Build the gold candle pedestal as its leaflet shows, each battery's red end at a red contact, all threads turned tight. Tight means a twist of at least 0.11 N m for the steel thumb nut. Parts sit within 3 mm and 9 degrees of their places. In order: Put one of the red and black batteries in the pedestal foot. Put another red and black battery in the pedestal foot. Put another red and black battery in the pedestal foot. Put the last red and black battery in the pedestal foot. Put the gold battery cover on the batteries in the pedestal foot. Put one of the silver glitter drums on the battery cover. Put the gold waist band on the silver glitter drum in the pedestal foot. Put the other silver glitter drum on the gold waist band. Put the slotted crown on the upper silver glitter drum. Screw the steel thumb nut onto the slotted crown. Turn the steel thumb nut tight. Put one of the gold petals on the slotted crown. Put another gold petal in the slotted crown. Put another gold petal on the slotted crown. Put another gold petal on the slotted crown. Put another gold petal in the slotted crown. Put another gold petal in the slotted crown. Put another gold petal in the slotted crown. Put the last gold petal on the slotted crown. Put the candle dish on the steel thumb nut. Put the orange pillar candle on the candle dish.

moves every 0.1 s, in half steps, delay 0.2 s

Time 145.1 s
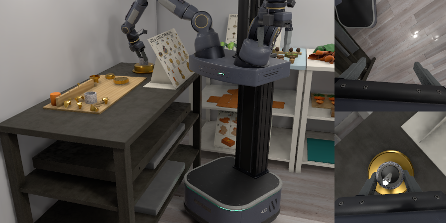C521 R460627818534591523555500417057e477517765 L594567578500600500554500416110e627482644

hold
R502498501
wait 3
R502500499500500500514
hold
hold
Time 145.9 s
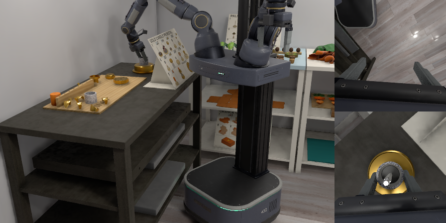C521 R460627818534591523555500417057e477518765 L594567578500600500554500416110e627482644

hold
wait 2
R502494501
R502488499
R501478498
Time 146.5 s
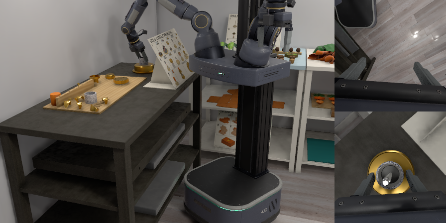C521 R460627818534591523555500417071e477518765 L594567578500600500554500416110e627482644

R496466495500498500500
R488458489500496500500
R476458476500494500500
R458468458500492500506
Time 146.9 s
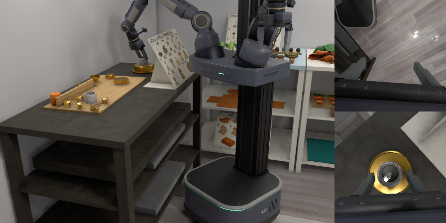C521 R459623818534591523556500417071e478515764 L594567578500600500554500416110e627482644

R440486441500490500500
R428502428500490500500
R420512422500490500500
R417516419498488501500
